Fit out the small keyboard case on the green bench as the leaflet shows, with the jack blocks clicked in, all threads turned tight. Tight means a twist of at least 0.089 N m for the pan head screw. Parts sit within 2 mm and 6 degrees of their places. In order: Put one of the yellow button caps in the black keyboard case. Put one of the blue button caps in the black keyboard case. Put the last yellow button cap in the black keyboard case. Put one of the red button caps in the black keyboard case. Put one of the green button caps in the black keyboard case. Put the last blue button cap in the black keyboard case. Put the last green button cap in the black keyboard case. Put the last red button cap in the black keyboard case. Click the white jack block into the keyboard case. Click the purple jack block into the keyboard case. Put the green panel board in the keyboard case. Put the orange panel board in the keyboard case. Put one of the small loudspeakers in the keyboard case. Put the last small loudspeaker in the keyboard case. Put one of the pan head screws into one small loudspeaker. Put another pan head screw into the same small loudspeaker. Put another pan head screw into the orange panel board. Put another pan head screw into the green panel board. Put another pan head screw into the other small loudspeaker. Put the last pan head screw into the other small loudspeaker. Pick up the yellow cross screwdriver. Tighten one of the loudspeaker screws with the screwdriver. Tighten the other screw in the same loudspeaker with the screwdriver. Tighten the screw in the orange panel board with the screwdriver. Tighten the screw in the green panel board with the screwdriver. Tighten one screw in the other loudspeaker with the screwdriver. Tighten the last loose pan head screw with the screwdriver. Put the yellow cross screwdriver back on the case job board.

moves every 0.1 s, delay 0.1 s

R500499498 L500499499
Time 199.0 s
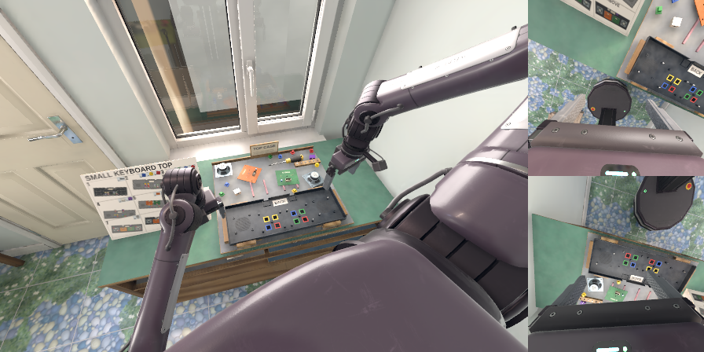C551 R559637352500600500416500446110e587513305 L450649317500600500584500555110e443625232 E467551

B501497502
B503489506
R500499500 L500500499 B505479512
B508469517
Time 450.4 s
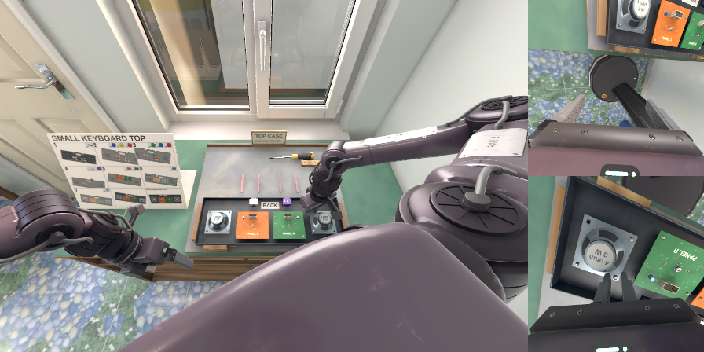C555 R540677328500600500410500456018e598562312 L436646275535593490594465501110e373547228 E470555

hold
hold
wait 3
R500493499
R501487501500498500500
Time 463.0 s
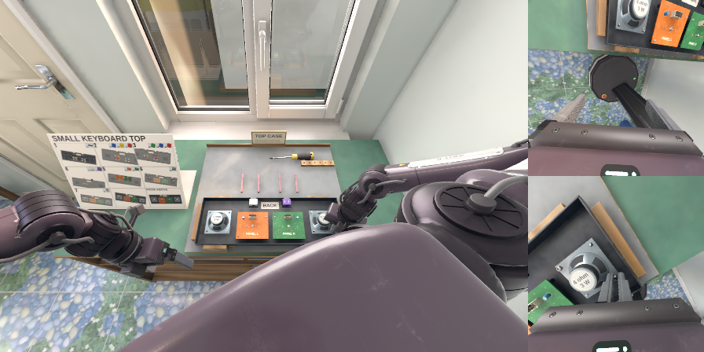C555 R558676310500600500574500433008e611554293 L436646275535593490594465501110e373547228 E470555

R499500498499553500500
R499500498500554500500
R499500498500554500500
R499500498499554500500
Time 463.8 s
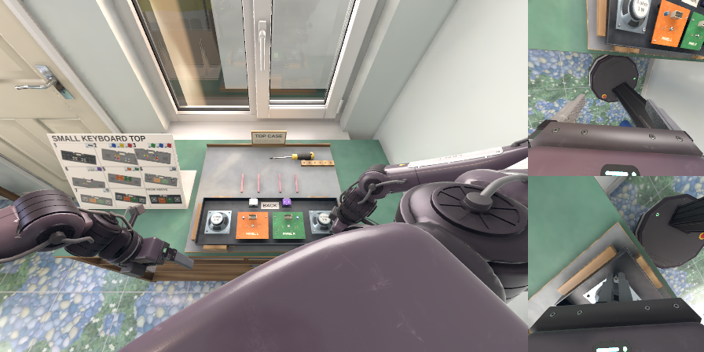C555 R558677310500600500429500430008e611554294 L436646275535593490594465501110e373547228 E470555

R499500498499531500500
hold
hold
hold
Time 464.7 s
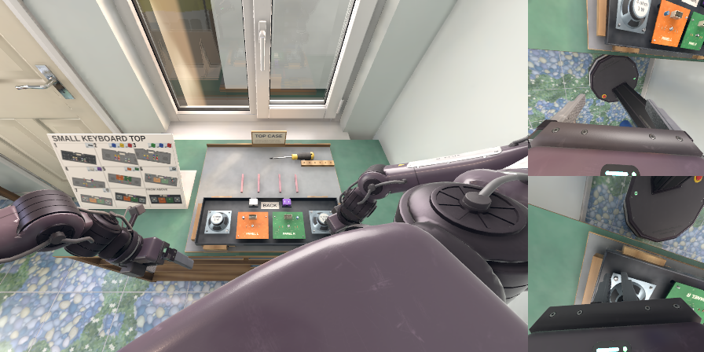C555 R558677310500600500408500461018e610554295 L436646276535593490594465501110e373547228 E470555

hold
hold
hold
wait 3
R500492499
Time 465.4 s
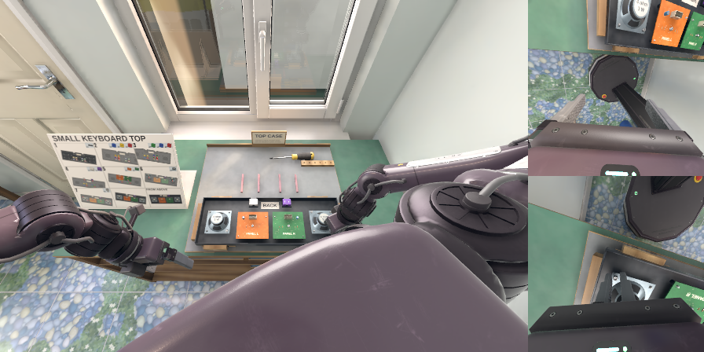C555 R558677310500600500408500461014e610554295 L436646276535593490594465501110e373547228 E470555

R500484499
R500477498
R500475500500498500530
R497482507501488500500
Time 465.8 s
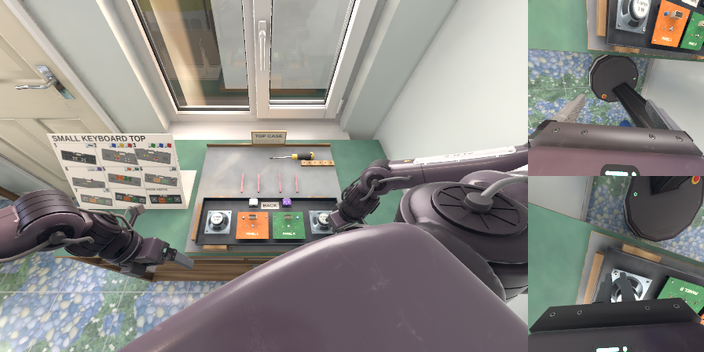C555 R558669310500600500408500461014e613551288 L436646276535593490594465501110e373547228 E470555

R493491516501477500500
R489495525501464499500
R487497532501454499500
R486498534501450499500
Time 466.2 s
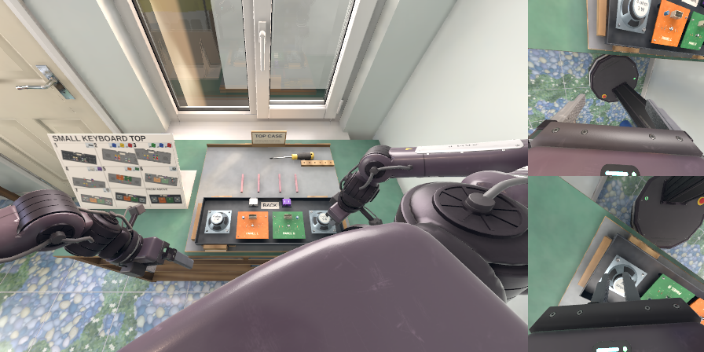C555 R555665319500600501433501426038e610553295 L436646276535593490594465501110e373547228 E470555

R486498535502449499500
R486498535502448498500
R485498535502447498500
R485499536502447497500
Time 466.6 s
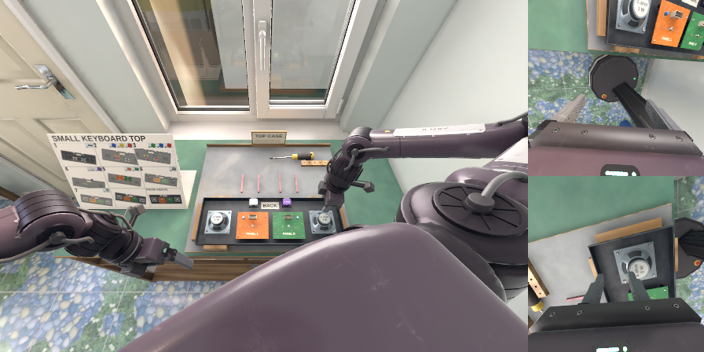C555 R549665335500600503505503400044e604557305 L436646275535593490594465501110e373547228 E470555

R486499536501448497500e481506526
R486499535501448497500e479503525
R486499536502448497500
R486501535501447496500
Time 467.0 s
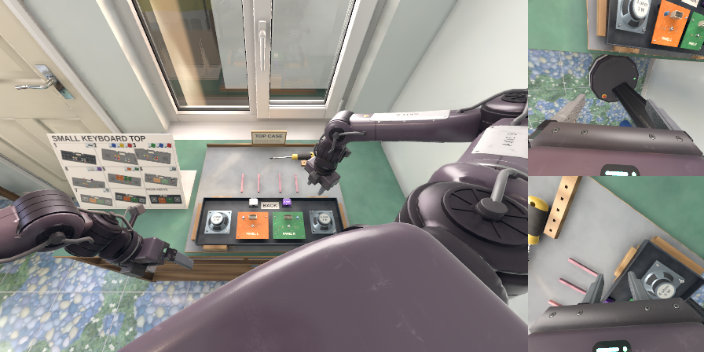C555 R543665351501600505575503434044e596559315 L436646275535593490594465501110e373547228 E470555

R485501535501447496500
R485500535501448496500
R485500535501448496500
R485501535501447495500e469499521
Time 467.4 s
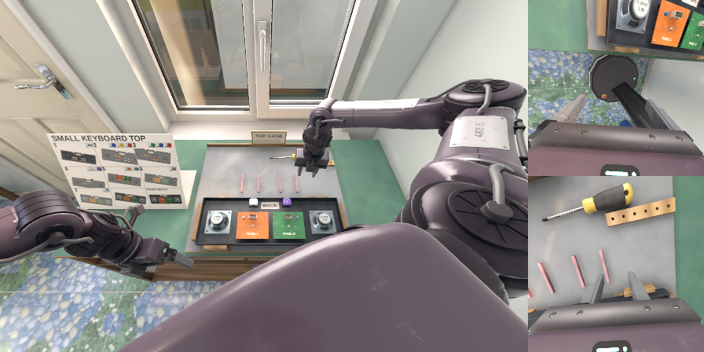C555 R536666367502600507600497507044e585560324 L436646275535593490594465501110e373547227 E470555

R486502535501447495500e466497521
R486503536501448495500e465498519
R486504535501449495500
R487504532501452495500
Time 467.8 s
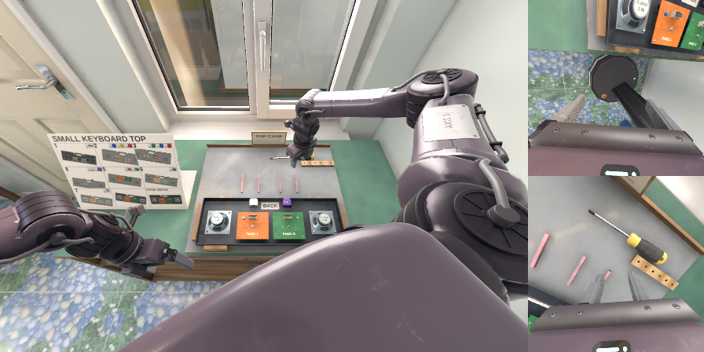C555 R530668383503599510564491576044e571560332 L436646275535593490594465501110e373547227 E470555

R489504528500457495500
R491505523500465496500
R492506518501472497500
R495506510501482497500
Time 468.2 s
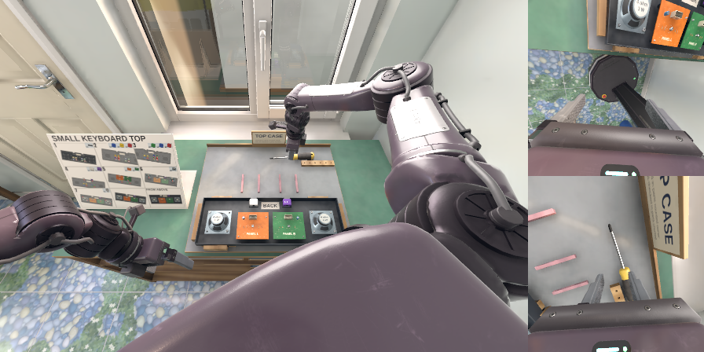C555 R526670395503599511509488599044e559561335 L436646275535593490594465501110e373547227 E470555

R497505505501490498500
R499503501
R500501499500499500500
hold
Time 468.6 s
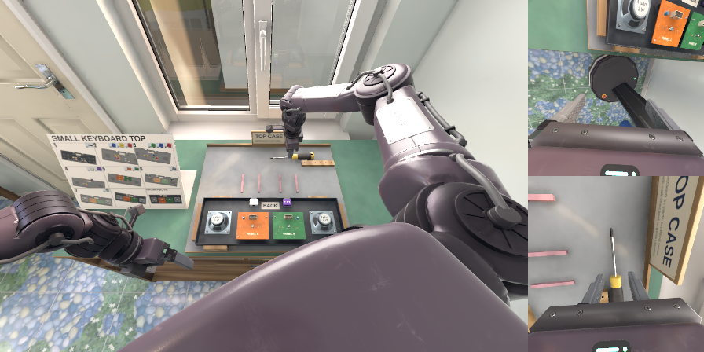C555 R524672398504599512495488599044e556562336 L436646275535593490594465501110e373547227 E470555

hold
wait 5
R501498499
hold
hold
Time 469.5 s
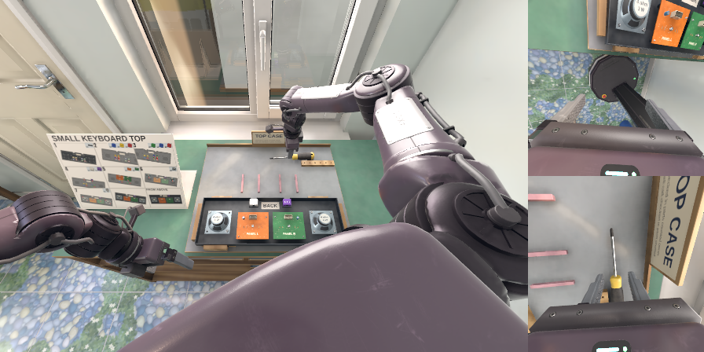C555 R525672398504599512495488599044e556562336 L436646275535593490594465501110e373547227 E470555

hold
hold
hold
hold
R500499498500500500474
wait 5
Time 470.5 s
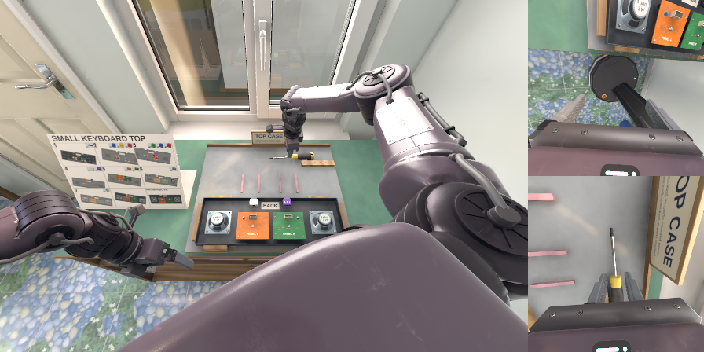C555 R525672398504599512495488599018e556562336 L436646275535593490594465501110e373547227 E470555

hold
hold
R500502499
R500507499
R500512499
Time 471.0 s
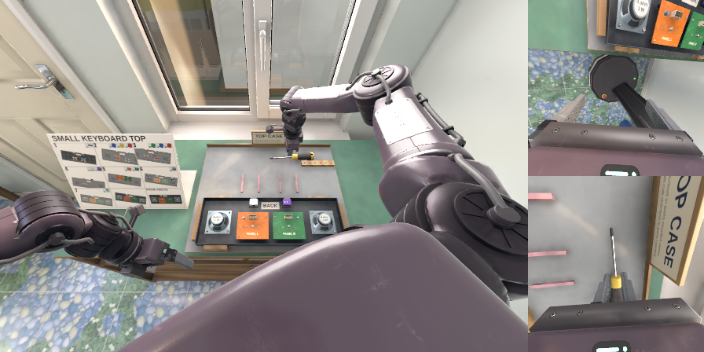C555 R525674398504599512495488599018e555563336 L436646275535593490594465501110e373547227 E470555

R500515500
R500515500
R500513499
R500509498
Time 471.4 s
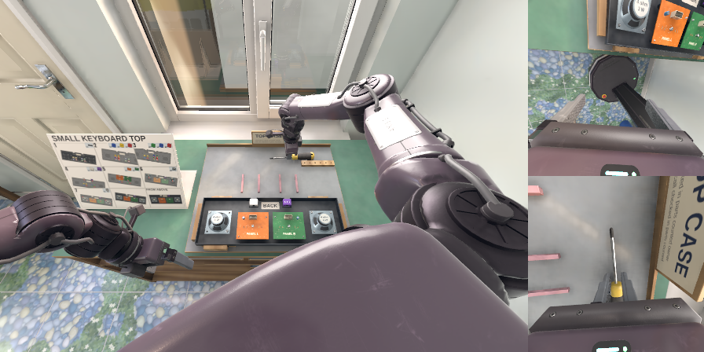C555 R525680399504599512495488599018e552567336 L436646275535593490594465501110e373547227 E470555

R500505498
R501503499
hold
hold
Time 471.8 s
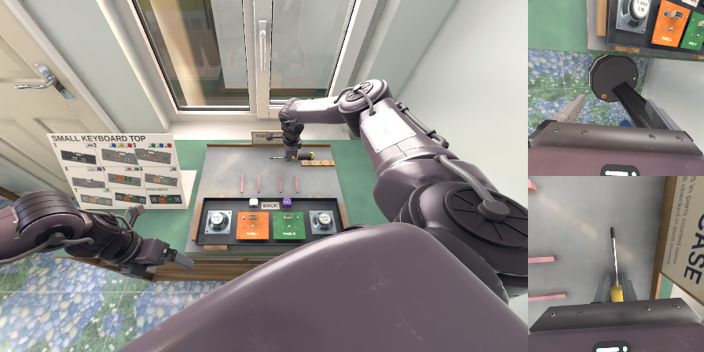C555 R525683399504599512495488599018e550569336 L436646275535593490594465501110e373547227 E470555

R500498498500501500482
hold
hold
hold
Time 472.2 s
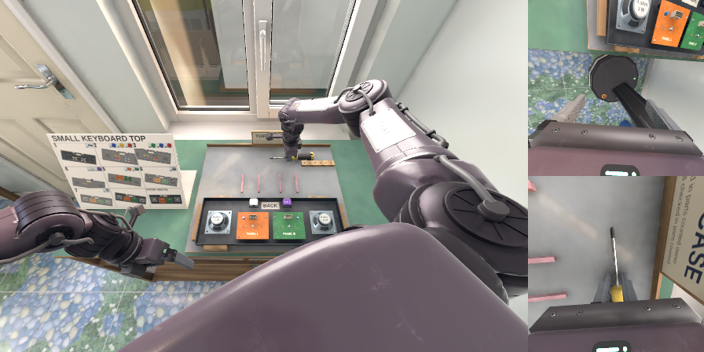C555 R525683398504599512496488599018e550569336 L436646275535593490594465501110e373547227 E470555

R500499499
hold
hold
hold
R500492499
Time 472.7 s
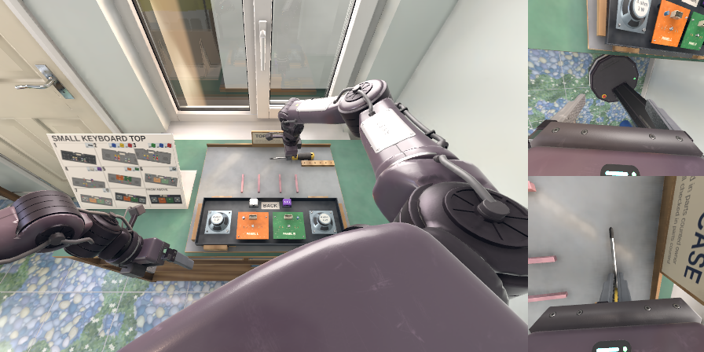C555 R525683399504599512496488599005e550569336 L436646275535593490594465501110e373547227 E470555

R500485498
R499481496500502501500
R496480492499505502500
R488478483497514505500
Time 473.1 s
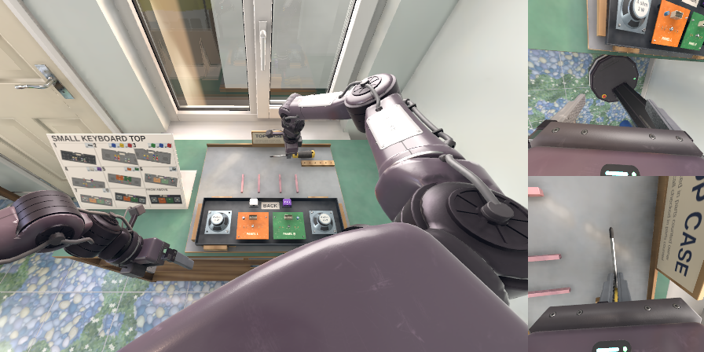C555 R524677398503599512498488599005e555564336 L436646275535593490594465501110e373547227 E470555

R480478473495524508500
R474478466493531510500
R471476462491534511500
R470476460489535511500
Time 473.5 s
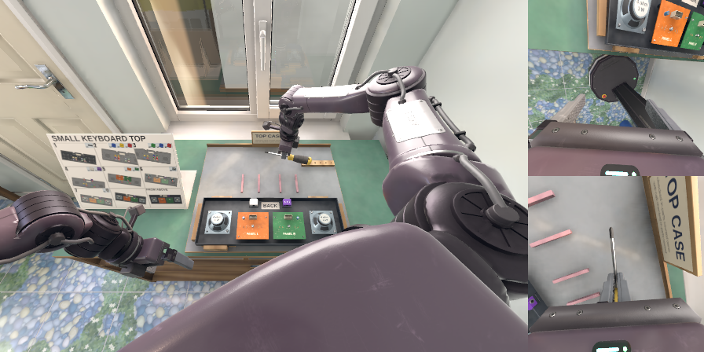C555 R516669388495600506530496595005e562562335 L436646275535593490594465501110e373547227 E470555

R470477460487536510500e515498494
R469478460486536509500
R469478459485536508500
R469479459483536507500
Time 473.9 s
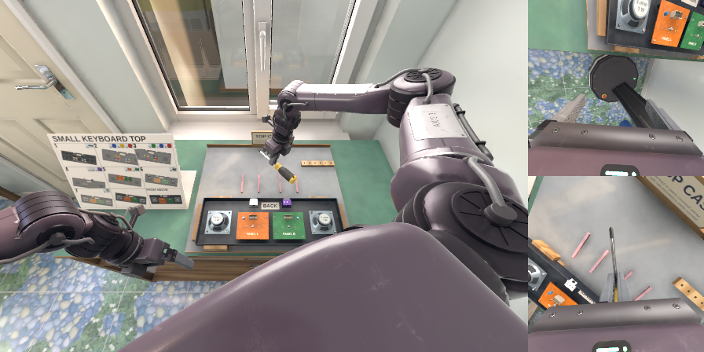C555 R501658369478597493578522559005e572562331 L436647275535593490594465501110e373547227 E470555

R469478460481536506500 L500498499500500500460
R470478460480535505500 L501493502502502499460
R470478460479534504500 L501485506506506497460
R469478459477533503500 L503475515512512495500
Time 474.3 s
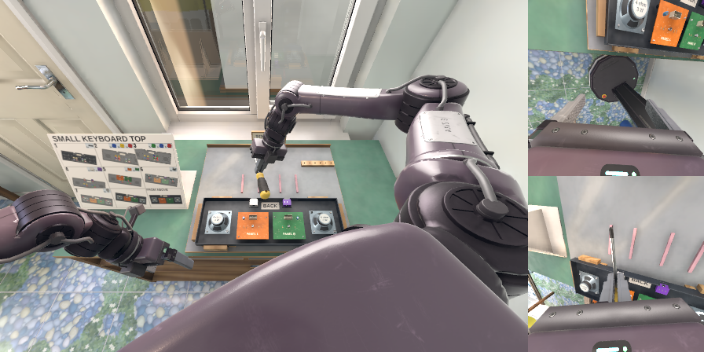C555 R488649352463591483592538502005e576565329 L436645276536593492593464498109e373546226 E470555

R469477459476533502500e500504500 L505466523518518493460
R470478460475532501500 L505462528524522492465
R471478462475530500500 L505461531527523492500
R473480464476526499500 L506461532528523494500e499492486
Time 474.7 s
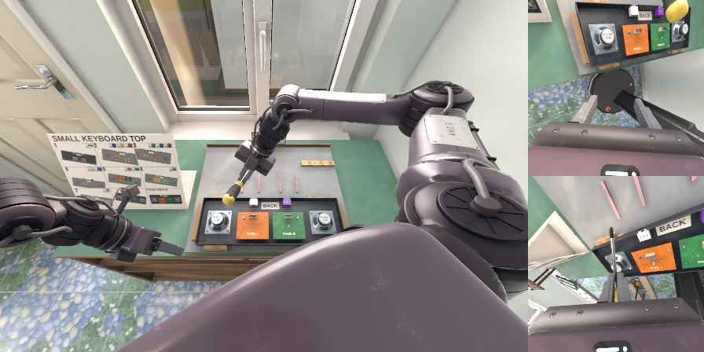C555 R474639335450582472579530446005e578567328 L438630287545589508583461461054e372543218 E470555

R476482468478523499500 L506462532528522495500
R481486474481519499500 L506465529526520497500
R485489480485514499500 L505469526525517498500
R490492486489509499500 L504475521521514499500
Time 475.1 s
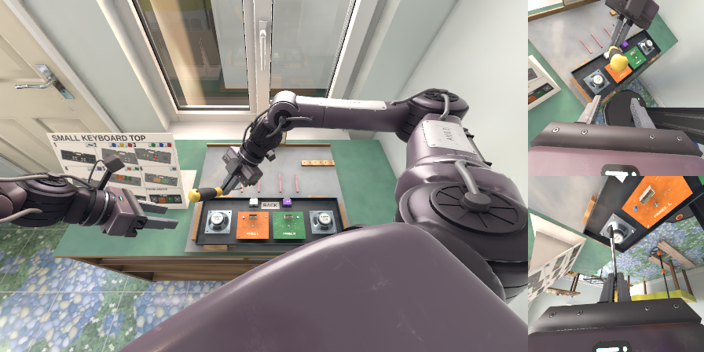C555 R464632322441573466557508418005e577570328 L441613301556579526562480424053e372540214 E470555

R494494491493506500500 L503480516516510499500
R497496495 L502486511512507500500
L502491506508504500500
R501500499500500500500 L501496503
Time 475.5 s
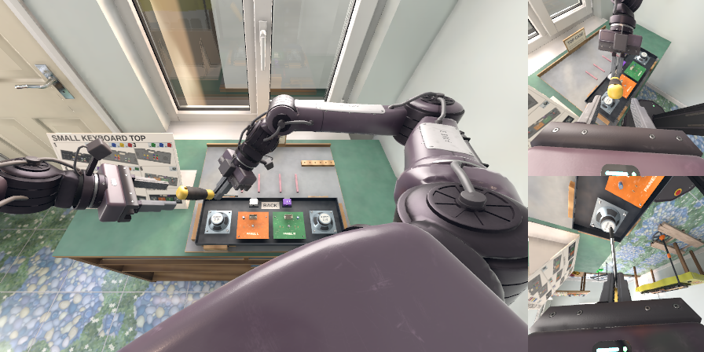C555 R462630319439570464550500414005e577571327 L442606308561572534550498414053e372541213 E470555

R501500499 L501499500501500500500
hold
hold
hold
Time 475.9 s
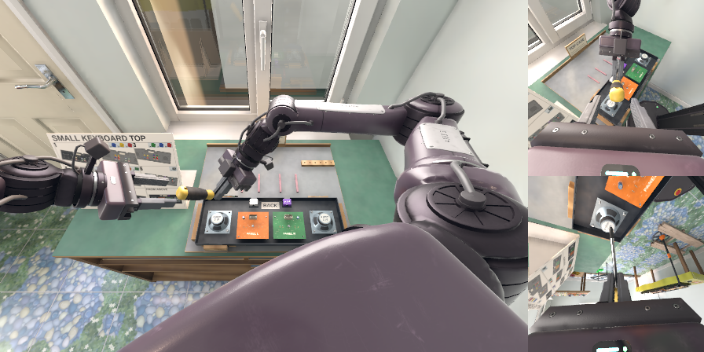C555 R462630319439571464550500414005e577571327 L442605308561571535550500413053e371541213 E470555

hold
L500499498
hold
hold
L500500499
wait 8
L504503500
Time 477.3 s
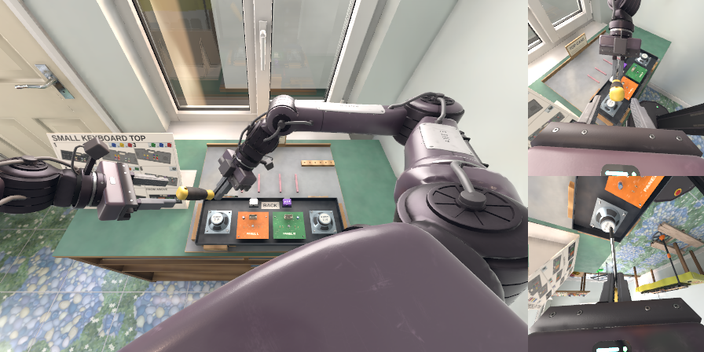C555 R462630319439571464550500414005e577571327 L442605308561571535550500413053e371541213 E470555

L508508503
L514514506499500501500e503499521
L518518508e504502526
L518518509e503505523
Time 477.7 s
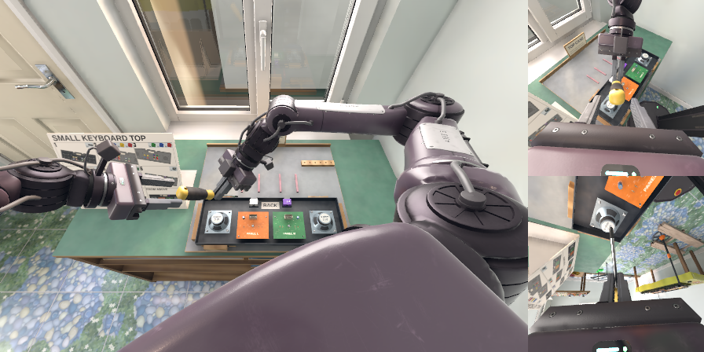C555 R462630319439571464550500414005e577571327 L446610310561572534550499413053e372542220 E470555

L517517507e504505521
L513513505
L511510504
L507507503
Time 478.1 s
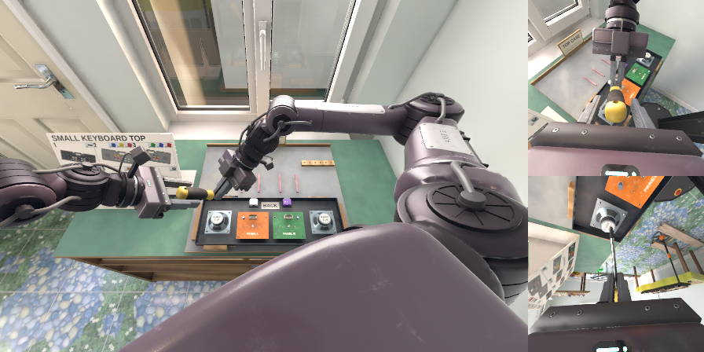C555 R462630319439571464550500414005e577571327 L452617314561572534550499413053e374543227 E470555

L505504501
hold
L501500499
L500499499501500500460
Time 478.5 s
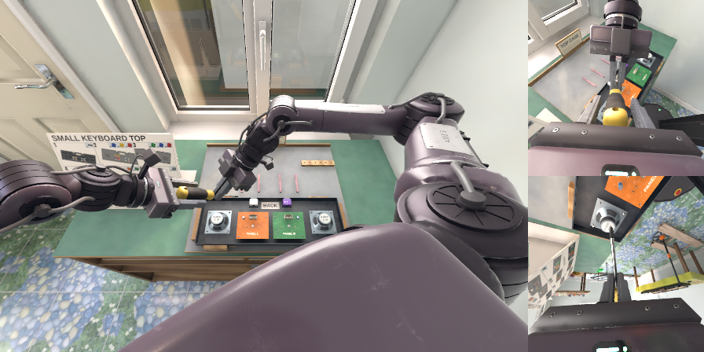C555 R462630319439571464550500414005e577571327 L454619315561572535550499413053e374544229 E470555

L500499499500500500460
L500499499500500500460
hold
L500500498500500500460
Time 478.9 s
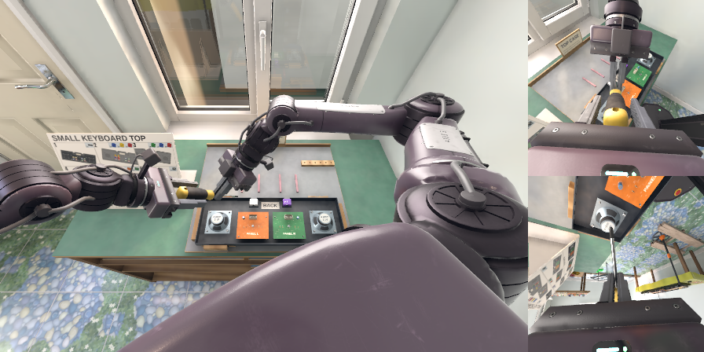C555 R462630319439571464550500414005e577571327 L454619315561571535550500413039e374544229 E470555

L500500498500500500468
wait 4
R500499499500500500520
hold
hold
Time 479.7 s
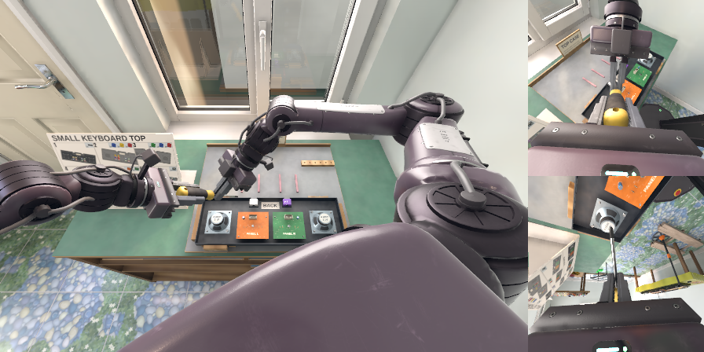C555 R462630319439571464550500414005e577571327 L454619315561571535550500413032e374544229 E470555

hold
hold
hold
hold
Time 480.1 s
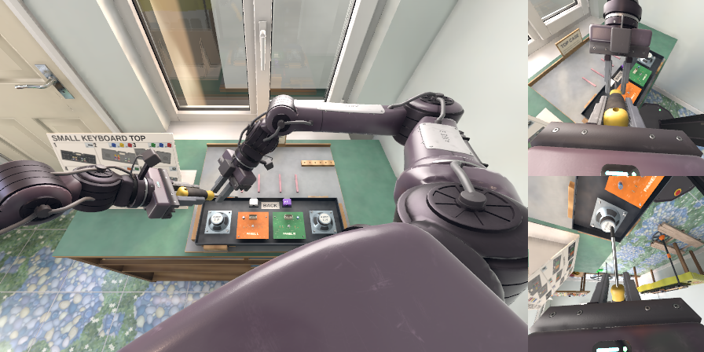C555 R462630319439571464550500414025e577571327 L454619315561572535550500413032e374544229 E470555

hold
R504495501
R509489504
R514484506
R516482508 L501499499499500500500
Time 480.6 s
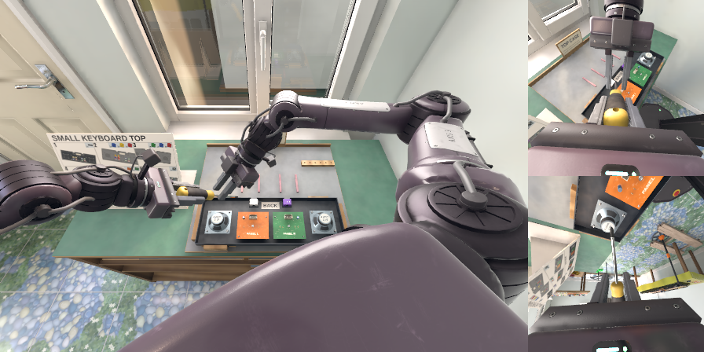C555 R465626321439571464550500414025e580568326 L454619315561572535550500413032e374544229 E470555

R517489508501500497500 L502502498495496501500
R518500507504500493500 L504506497489490503500
R525513509508500487500e498490503 L507512496480482506500
R533523511511500481500 L510516495474474509500
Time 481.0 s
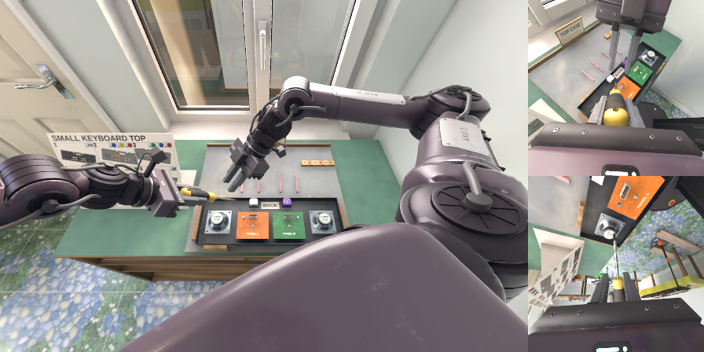C555 R474626325447579469550500413025e583565326 L456622314552580530563487423032e377543236 E470555

R539528514513500478500 L512519494472467512500e531488551
R542529514514500476500 L512520493472463515500e540490556
R540526513514500477500e485494509 L511519494476463516500e544495553
R535522511512500480500e484489510 L510517493481466515500e542500544
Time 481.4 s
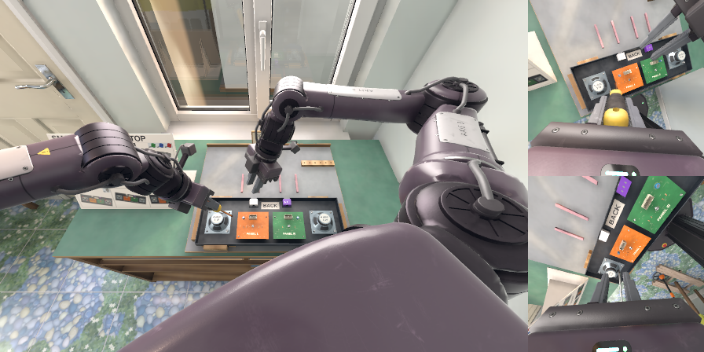C555 R491639331477596487550500413025e578562328 L461631311521597513595483473032e392539257 E470555

R527517509510500483500e484489509 L507514494487471513500e539502534
R521513506508500487500e485490508 L505512494491477511500
R514509504506500491500e488492506 L503509495494485508500
R509505502504500494500 L502506497497491505500
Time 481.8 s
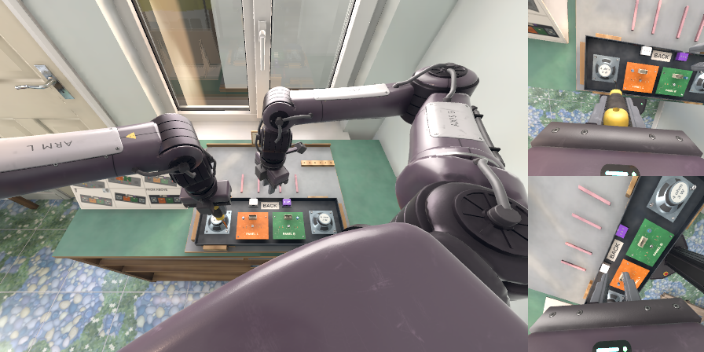C555 R501645335497600499550500413025e573557331 L463637310502600501600498509032e406540269 E470555

L501503498
L500501499500499500500
hold
L500499498
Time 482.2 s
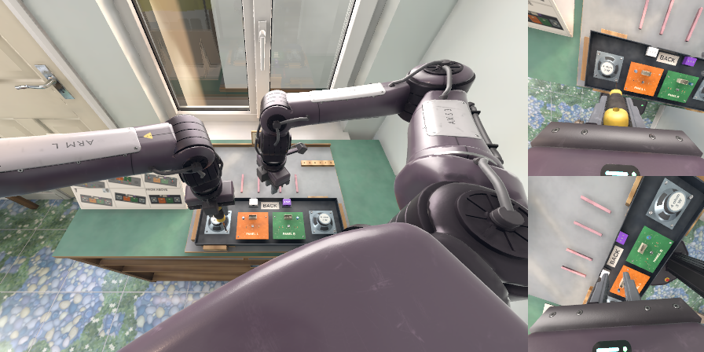C555 R502646335499600500550500413025e573557331 L464638310500600500599500513032e408541270 E470555

hold
hold
R500500499
hold
hold
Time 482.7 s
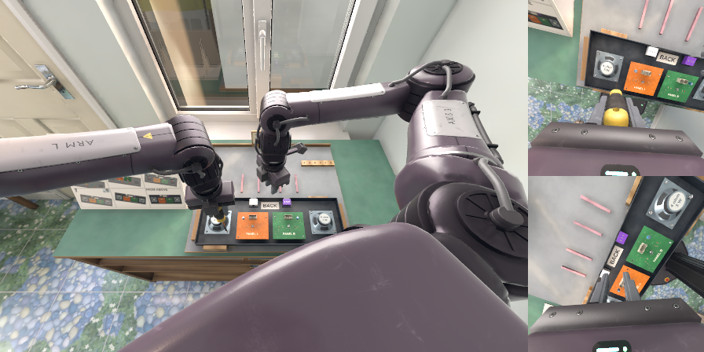C555 R502646335499600500550500413025e573557331 L464638310500600500599500513032e408541270 E470555

R499499498
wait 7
L499499499
hold
hold
hold
R500499499
hold
hold
L500502499
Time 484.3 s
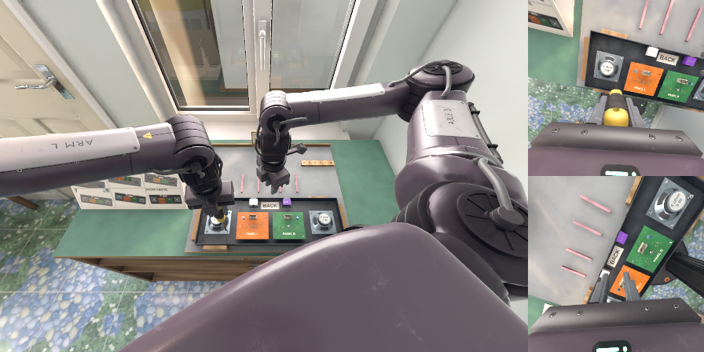C555 R502646335499600500550500413025e573558331 L463638310500600500599500513032e408541270 E470555

L500504500
L500505500500499500500
L500505499
L500504499
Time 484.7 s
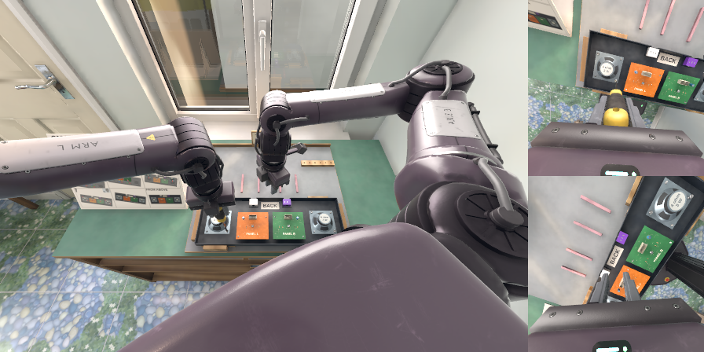C555 R502646335499600500550500413025e573557331 L464640310500600500599500514032e408542271 E470555

L500503498
hold
hold
hold
L499503498499522499500
